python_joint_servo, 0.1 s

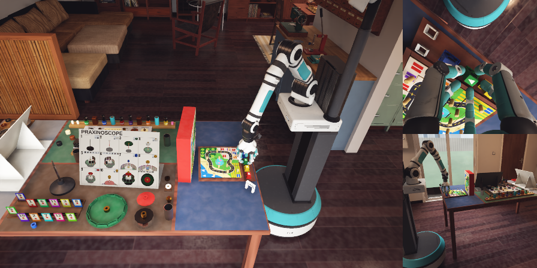R joints -39 37 116 -2 30 -35, 411 275 820, -4 -5 -100, 26 96 -6, 43, tips 0 -29 146, 27 -9 146, 19 25 146, -16 22 146, -27 -8 146. Torso joints 689. Base. Camera 714 1437 1880, -3 -80 -60, -100 2 2
arm.servo_j([-0.673, 0.643, 2.033, -0.032, 0.526, -0.604])
arm.gripper.move(0.043)
arm.move_thumb(0.000, -0.029, 0.146)
arm.move_index(0.027, -0.009, 0.146)
arm.move_middle(0.019, 0.025, 0.146)
arm.move_ring(-0.016, 0.022, 0.146)
arm.move_little(-0.027, -0.008, 0.146)
torso.move(0.689)
base.move(0.000, 0.000, 0.000)

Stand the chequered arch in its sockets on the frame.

arm.servo_j([-0.672, 0.618, 2.037, -0.030, 0.548, -0.606])
arm.gripper.move(0.044)
arm.move_thumb(0.000, -0.030, 0.146)
arm.move_index(0.028, -0.009, 0.147)
arm.move_middle(0.018, 0.025, 0.146)
arm.move_ring(-0.018, 0.024, 0.146)
arm.move_little(-0.028, -0.009, 0.146)
